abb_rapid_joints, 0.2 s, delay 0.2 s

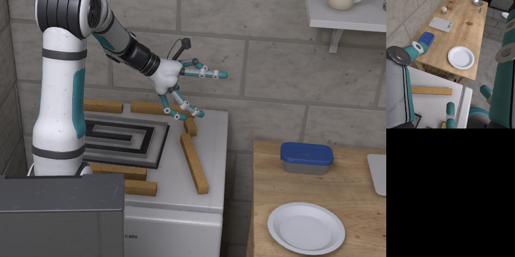R joints 15 10 120 -69 54 -108, 493 -314 1153, 5 -79 -61, -73 38 -57, 122, tips 0 -72 147, 113 -37 129, 40 55 147, -40 55 147, -113 -37 129. Torso joints 731. Base. Camera -958 -148 2016, 83 -9 -55, -8 -100 5
MoveAbsJ [15.5,10.1,120.2,-68.6,53.5,-108.0], vmax, fine, tool0;
g_MoveTo 121.9;
Set_thumb [0.0,-71.8,147.0];
Set_index [112.8,-36.8,129.2];
Set_middle [39.9,54.5,147.0];
Set_ring [-39.9,54.5,147.0];
Set_little [-112.8,-36.8,129.1];
Set_torso [730.8];
Set_base [0.0,0.0,0.0];

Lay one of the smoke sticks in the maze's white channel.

MoveAbsJ [23.1,14.7,115.6,-44.4,38.5,-114.3], vmax, fine, tool0;
g_MoveTo 92.4;
Set_thumb [0.0,-59.6,147.0];
Set_index [112.9,-36.9,129.3];
Set_middle [28.9,40.2,147.0];
Set_ring [-28.9,40.2,147.0];
Set_little [-112.9,-36.9,129.3];
